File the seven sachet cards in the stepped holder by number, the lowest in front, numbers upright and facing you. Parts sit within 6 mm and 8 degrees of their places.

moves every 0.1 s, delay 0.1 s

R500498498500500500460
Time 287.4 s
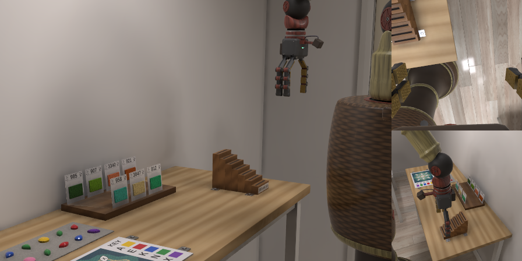C510 R577547707500600499560501580132e603399641

R495499495500496500460
R486499491501490500460
R474499485501485500500
R464499479501484500500
R457500476501483501460
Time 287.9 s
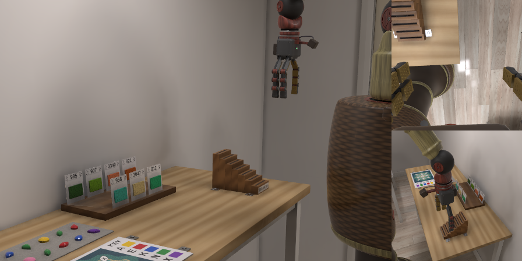C510 R569547703500600500547500588123e600399639

R454501474501483501460
R452502474501484501460
R452502473501484501460
R452502473500484501460
R452502473500484501460
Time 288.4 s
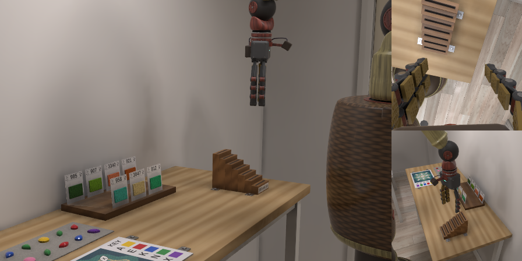C510 R545549690500600502520498598078e589399634

R452503474500484501462
R451504474501483502500
R451504474501483502500
R452505473500484501500
R452505474500484501500
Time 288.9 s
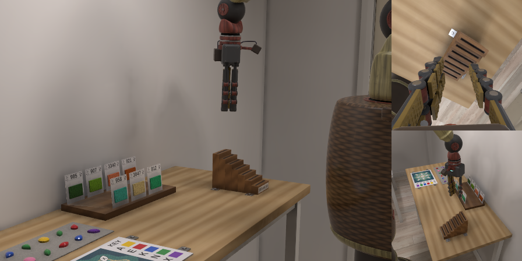C510 R520551677499600503490496599036e576403629

R453506474500483501500
R453506475501483501500
R453507475501484501500
R453507475501484502500
R453507475500484502500
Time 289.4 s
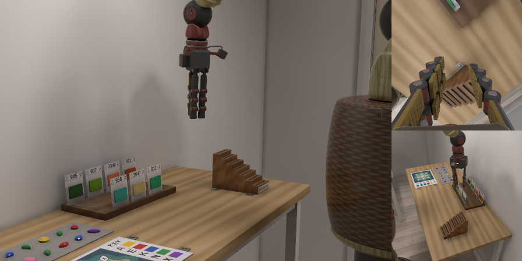C510 R495555664498600504462495592036e562409624

R453507475500484501500
R453508475500483501500
R454510475501483501500
R454510475501484502500
R454511476501484502500
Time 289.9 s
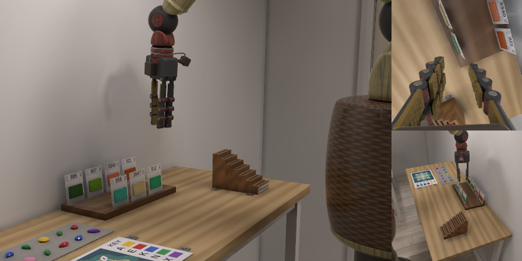C510 R470561651496600505437494577036e548419619

R455512476500484501500
R457513477500484501500
R458513478501484502500
R466512481501487502500
R474509485
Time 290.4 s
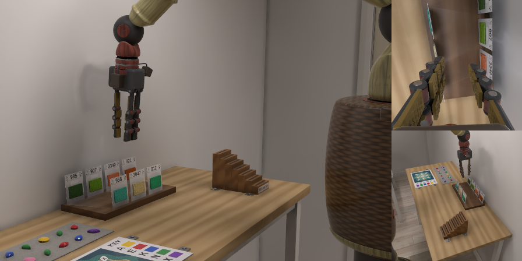C510 R447568638494600504418493556036e534432614

R485504492
R495500497
hold
hold
hold
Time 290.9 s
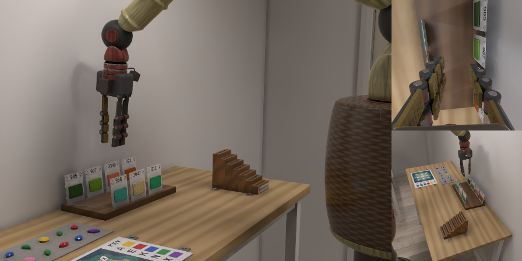C510 R441570635493600504416492554036e529438612

hold
hold
R502497501
hold
hold
hold
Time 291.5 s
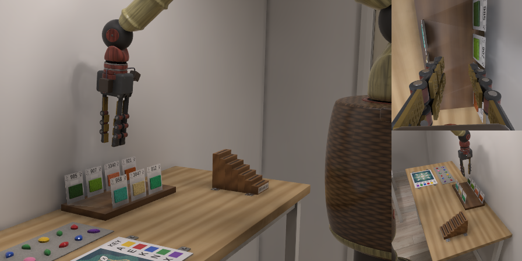C510 R441570636493600504416492554036e530438612

R501499501
R493502505
R485508510500500499500
R478518514
R477528514
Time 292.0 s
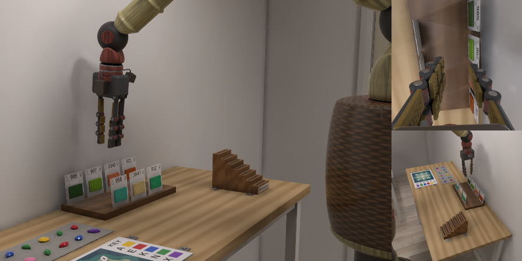C510 R437573638494600504416493554036e527442613

R481528511
R489523507500499501500
R496511503
hold
hold
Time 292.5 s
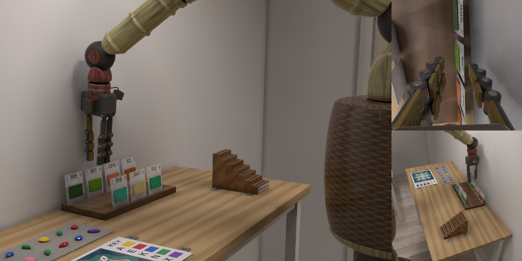C510 R429585643495600504416493553036e521459616

R502498500
hold
hold
R501504500
R501511500
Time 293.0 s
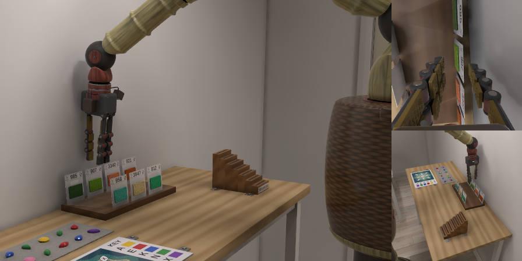C510 R429585643494600504416493553036e521459616

R502517500
R502518500500500501464
R502514500
R503509499
R503503499
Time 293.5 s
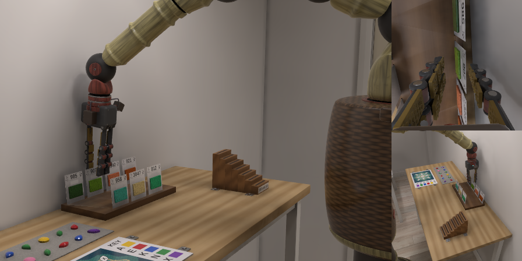C510 R429593642494600504416492553036e519464617

hold
hold
hold
hold
hold
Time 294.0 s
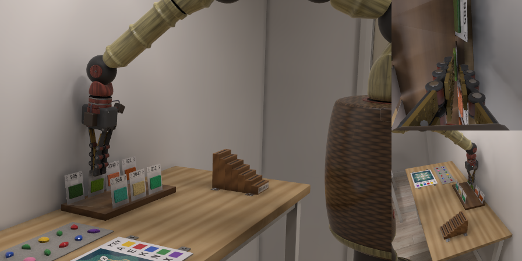C510 R429594642493600504416492553003e519465616

hold
hold
hold
R502497500
hold
hold
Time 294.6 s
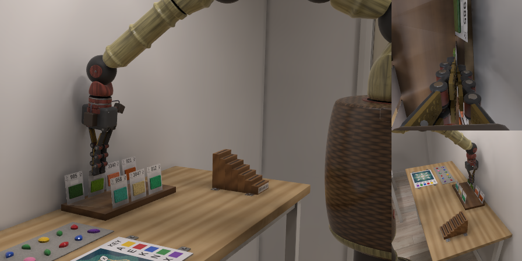C510 R429594642493600504416492553000e519465617

hold
R503489500
R503478499
R504464499
R505456498
R505451498
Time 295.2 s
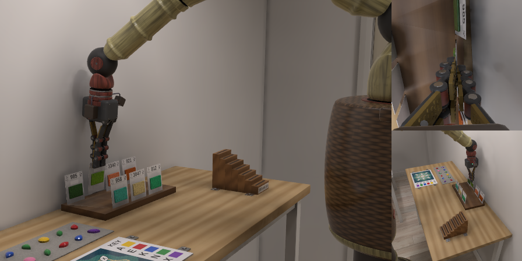C510 R430587642493600504416492553000e521458616

R506451498
R511457497
R517463497
R530470498500500499500
R541474500
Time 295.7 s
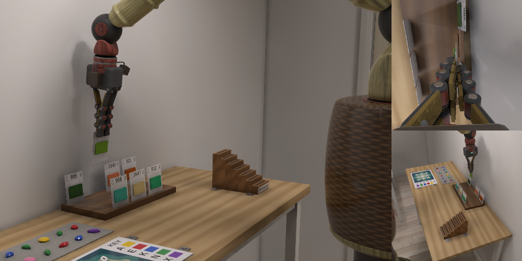C510 R434565641493600504416492553000e528441614

R551481503499500498500
R555486506499499498500
R556492510499499498500
R555496512499499498500
R555499515
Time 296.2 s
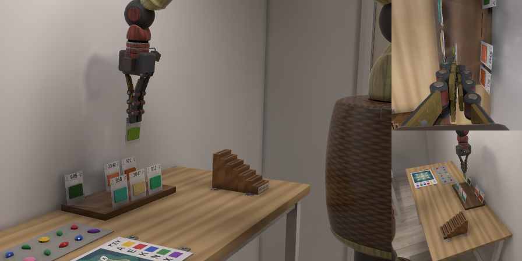C510 R458556642494600503415493552000e542422614

R555500516499500498500
R555501517499500498500
R555502518500499498500
R554504519500499498500
R554505519
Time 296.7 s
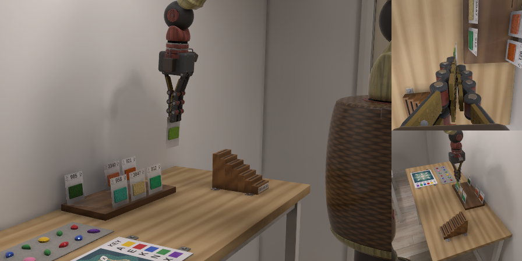C510 R485557650496600502415495552000e556412618

R553506520500500498500
R552508520500499498500
R552509521
R552511521499499499500
R551512521
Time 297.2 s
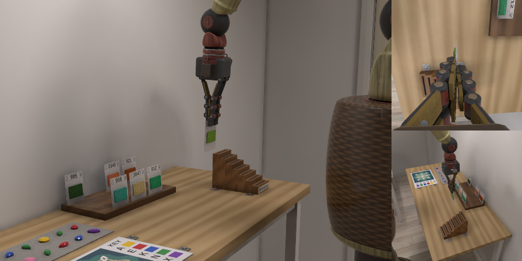C510 R512561660498600501414498551000e567408625

R551514520500500498500
R550517519500500498500
R548520518500499498500
R543525516
R535527514
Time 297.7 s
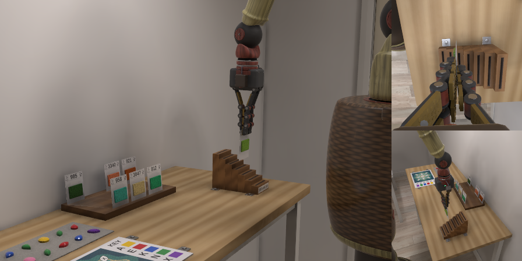C510 R538570670499600499413500550000e576409634

R523526508
R512522503
R504512500
hold
hold
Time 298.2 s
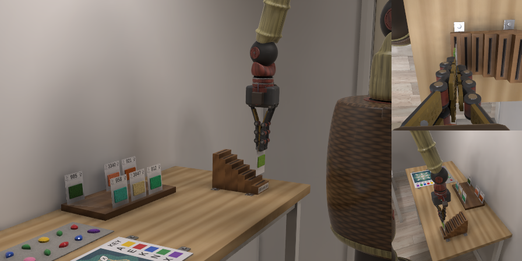C510 R548582674500600499413500549000e576416642

hold
hold
hold
R500500500
R499500500
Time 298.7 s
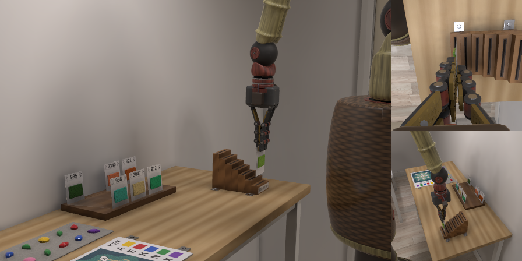C510 R548582674500600500413500550000e576416642

hold
hold
hold
R503503497
R504508496
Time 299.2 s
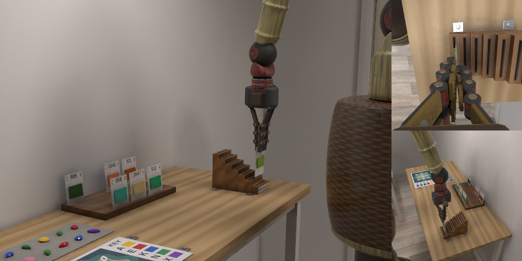C510 R548582674500600500413500550000e576416642

R504511497
R502510499
R501510499
R501510499
R501510500
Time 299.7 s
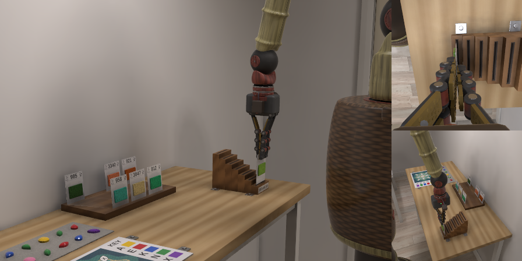C510 R549588673500600500413501550000e574420645

R501509500500500500510
R501507499500500500509
R501504499
hold
hold
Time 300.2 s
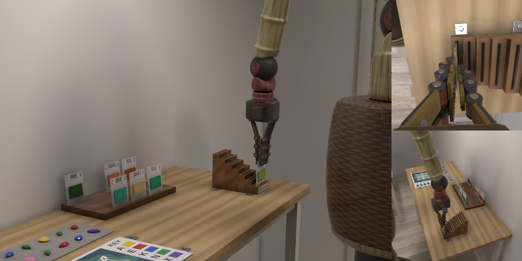C510 R549593673500600500413500550007e572424647

hold
hold
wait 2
R500488499
R499478499500500500521
R495470498
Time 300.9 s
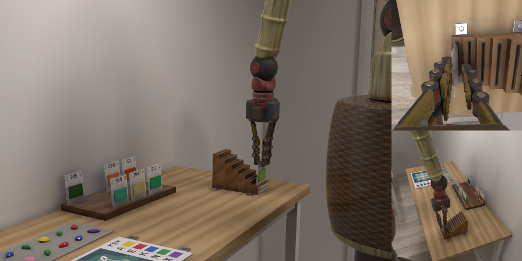C510 R549592673500600500413501550015e573423646

R489470495500501500500
R475472492501501501500
R463477489
R453484487
R448489486500501501500
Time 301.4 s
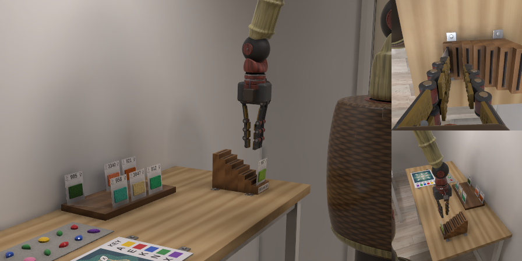C510 R539578670499600501414499550023e573414637

R447494485
R447496485
R448500484500501501500
R448502485
R448504485500501502500
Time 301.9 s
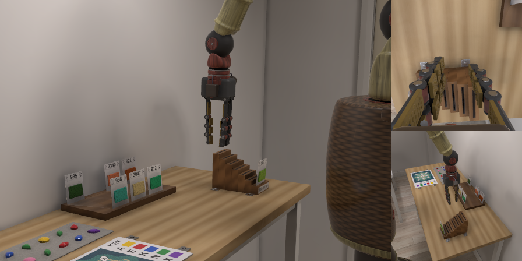C510 R511576663500600502414499552036e560417630

R448505486
R448507486500501502500
R450509486
R454510487500501502500
R460510489
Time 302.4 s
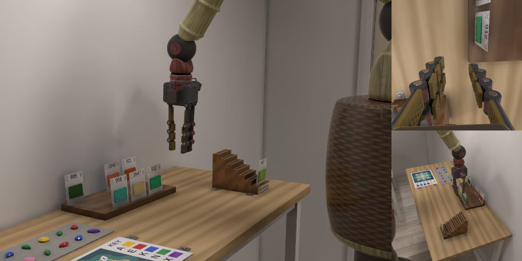C510 R484580656499600502415498553036e546428625

R471510492
R481508495
R492505498
hold
hold
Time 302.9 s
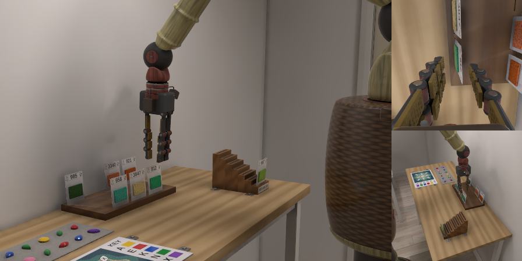C510 R470585652498600502415497553036e538436623

hold
hold
hold
hold
R502498501
hold
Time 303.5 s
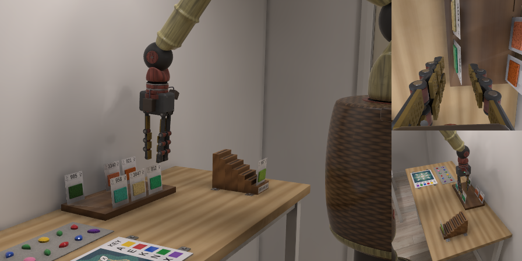C510 R470585652497600502415497553036e538436623

hold
R502498500
hold
R502501500
R502507501
R502513501
R502517500
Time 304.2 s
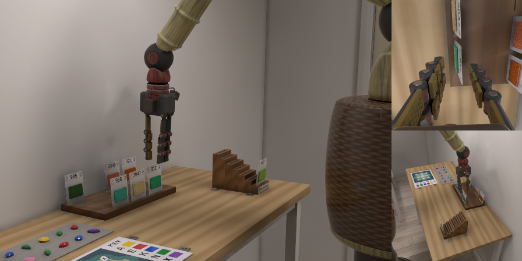C510 R470586652497600502415497553036e537437624

R503515499500501500464
R504511498
R503504499500500501500
hold
hold
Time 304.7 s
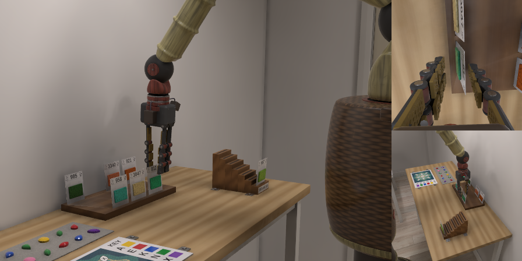C510 R471594652497600502416497554031e535442625

hold
hold
hold
R502498500
hold
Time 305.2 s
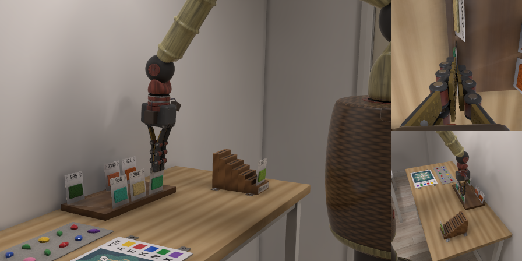C510 R471593652497600502416496554000e535442625

hold
hold
R502489500
R503480500
R506470499
R512466497
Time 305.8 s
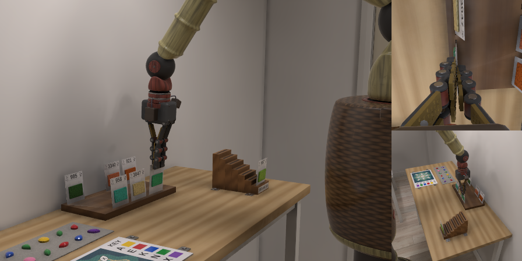C510 R471590652497600502416496554000e537439624

R523464497
R535467497499499499500
R545472501
R549476506499499498500
R552481511
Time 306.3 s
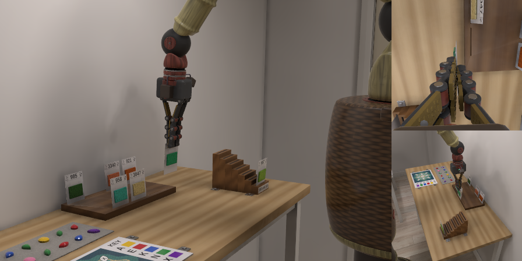C510 R484574651496600502415496553000e548423622

R552484516499499498500
R552487519
R551489522500499498500
R551491524
R551494526500499498500
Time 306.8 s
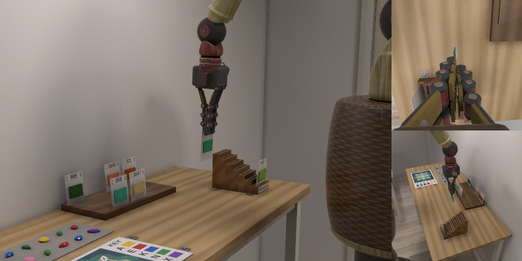C510 R510566658498600500414498552000e564411625

R551498527
R549502528500498499500
R545508526500498499500
R540515522
R530524516
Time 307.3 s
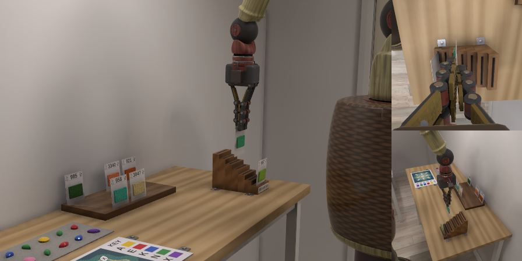C510 R534566671499600500413499550000e576408633

R521529510
R512529505
R506523502
R502513500
hold
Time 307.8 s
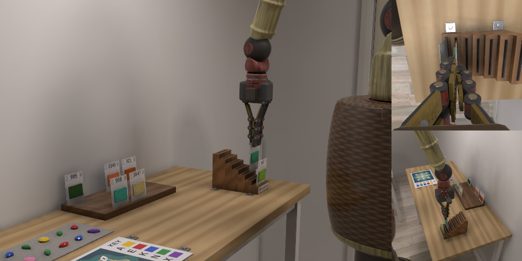C510 R544580676500600499413500550000e575416642

R501498499500500500500
hold
hold
R500504500
R500508499
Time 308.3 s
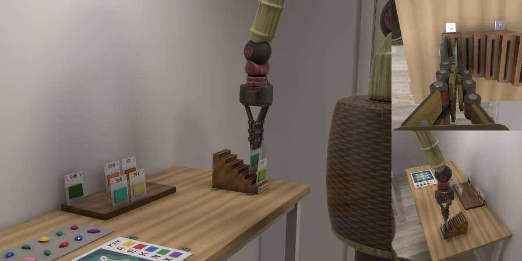C510 R544581676500600500413500550000e575417642

R501511499
R501511499
R502511499
R501509499501500500510
R501506500500500500509
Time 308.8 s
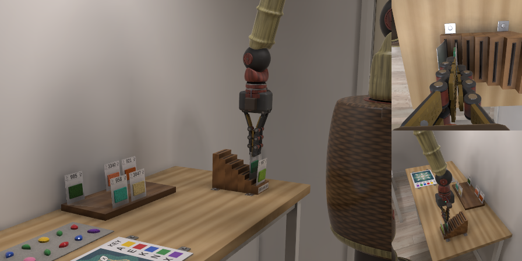C510 R544587676500600499413501550000e573421645

R500503500
R501501500
hold
hold
R500498500
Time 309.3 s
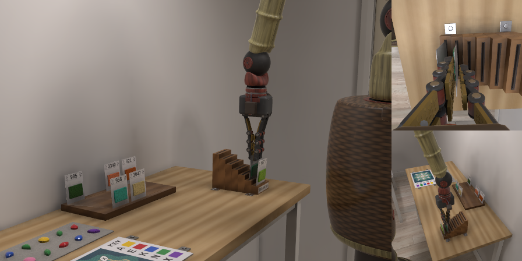C510 R544589676501600499413501550011e572423646

hold
hold
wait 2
Re493499504
R500498499
hold
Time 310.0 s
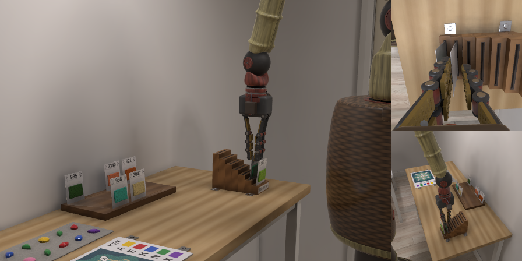C510 R544589676500600500413501550015e571423646

hold
hold
R502488499
R501478499501500500521
R498471500501500501500
R494474499
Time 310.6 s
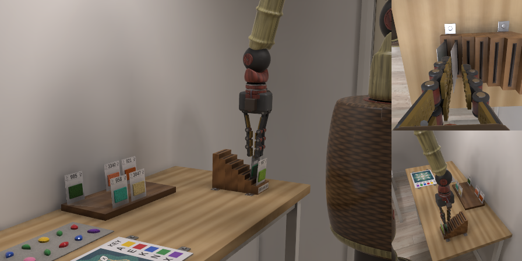C510 R543585676500600500413500550015e573419644

R482478499500501501500
R468483499
R454488500501501501500
R447492500
R444496499501500502500
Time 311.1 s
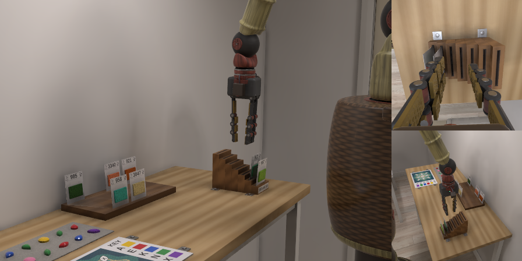C510 R531575676499600501414498551036e571415638

R443497499
R445499499500501502500
R444499500500501502500
R444501500501501502500
R444502500501501502500
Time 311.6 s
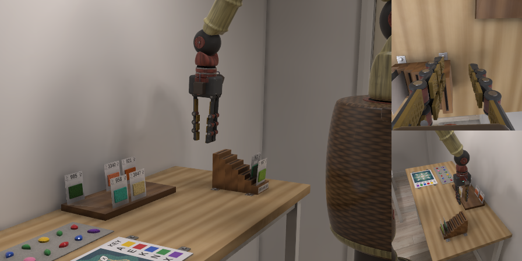C510 R502575676498600502414497552036e557422636

R444503500501501503500
R445504500
R445505500
R446506500501500502500
R449508501501501503500
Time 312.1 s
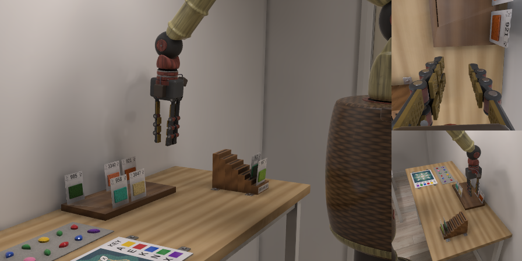C510 R472578676496600503415495553036e542436635

R455510500
R467511501
R479511501
R492506501
R499501500
